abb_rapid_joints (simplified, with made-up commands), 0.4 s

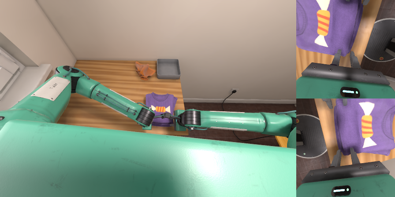R joints 50 47 -100 125 -150 60 -5, 369 -117 67, 22 28 -94, 97 8 24, 30. L joints 63 22 -114 120 34 -78 26, 360 27 67, 25 -5 -97, -97 -7 -25, 30. Torso joints 791. Base. Head 6 60. Camera 121 6 765, 50 5 -87, 10 -99 0
T_ROB_R: MoveAbsJ [49.8,47.0,-100.1,125.3,-149.9,60.1,-4.6], v10, fine, tool0;
T_ROB_R: g_MoveTo 29.8;
T_ROB_L: MoveAbsJ [62.8,21.8,-114.1,119.7,34.5,-78.3,25.6], v10, fine, tool0;
T_ROB_L: g_MoveTo 29.7;
Set_torso [791.2];
Set_base [0.0,0.0,0.0];
Set_head [5.9,59.9];

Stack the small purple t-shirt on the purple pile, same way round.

T_ROB_R: MoveAbsJ [50.4,47.4,-100.1,126.5,-146.2,61.0,-5.2], v40, fine, tool0;
T_ROB_L: MoveAbsJ [62.8,22.2,-113.1,120.6,38.0,-77.8,24.7], v40, fine, tool0;
